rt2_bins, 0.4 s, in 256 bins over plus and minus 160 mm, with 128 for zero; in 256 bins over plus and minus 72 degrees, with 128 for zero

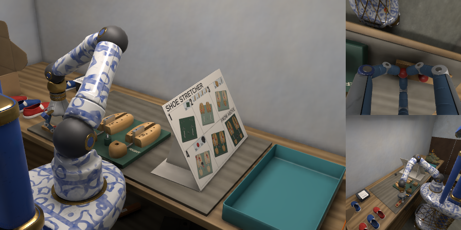R 305 362 26, -1 0 -100, 27 96 -1, 16, tips 0 -16 132, 13 8 132, -14 8 132. Base. Camera -516 -695 754, 75 49 -45, 56 -83 3

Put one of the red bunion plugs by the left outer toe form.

0 140 133 167 128 128 129 253 128 128 128 128 128 128 128 128 128 128 128 128
